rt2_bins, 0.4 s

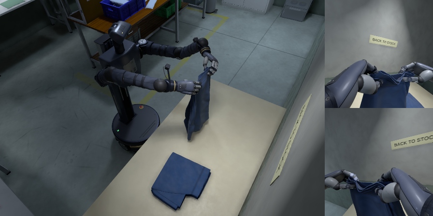R 746 -67 1284, 20 82 -54, 94 0 35, 1, tips 14 44 122, 20 60 126, 3 58 125, -12 53 122, -27 55 109. L 746 41 1286, 19 -82 -54, -94 1 -35, 0, tips 16 -44 122, 20 -60 126, 4 -58 125, -12 -53 122, -28 -54 109. Base. Camera 1153 -858 2147, -42 48 -77, 80 59 -7

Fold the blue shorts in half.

0 129 128 129 128 128 127 253 128 128 128 128 128 128 128 128 128 128 128 128 128 128 128 129 128 128 128 129 128 255 128 128 128 128 128 128 128 128 128 128 128 128 128 128 128 128 128 128
